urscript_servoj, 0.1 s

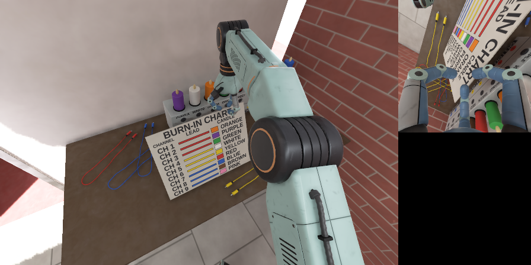R joints -40 49 35 -7 96 -17, 488 391 285, -6 -10 -99, 54 83 -12, 31, tips 0 -24 133, 20 12 133, -20 12 133. Torso joints 270. Base. Head 30 51. Camera 39 248 714, 54 32 -78, 51 -86 0
servoj([-0.7002, 0.8522, 0.6112, -0.1262, 1.6814, -0.3001])
rq_move(199)
set_thumb([0.000, -0.024, 0.133])
set_index([0.020, 0.012, 0.133])
set_middle([-0.020, 0.012, 0.133])
set_torso([0.270])
set_base([0.000, 0.000, 0.0000])
set_head([0.5301, 0.8901])

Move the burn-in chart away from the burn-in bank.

servoj([-0.7051, 0.8542, 0.6080, -0.1286, 1.6827, -0.2956])
set_base([-0.008, 0.011, -0.0001])
